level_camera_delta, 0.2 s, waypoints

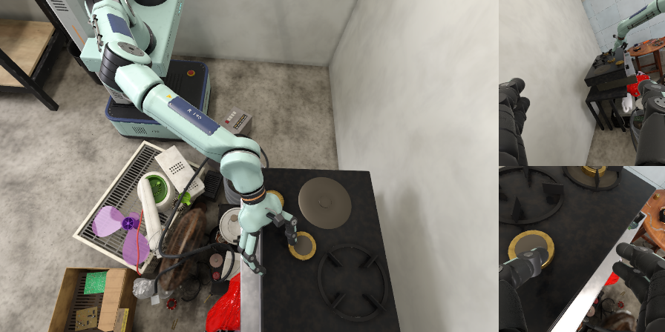R 101 700 64, 34 70 -62, -81 -11 -58, 94, tips 0 -59 177, 15 58 178, -15 58 178. L 78 470 1047, 34 7 -94, -88 38 -29, 152, tips 0 92 177, 15 -91 178, -15 -91 178. Camera 1481, 4 91 41, 100 -5 0

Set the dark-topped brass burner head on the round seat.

R516503506499498498501t500500500i500500500m500500500 L500500500
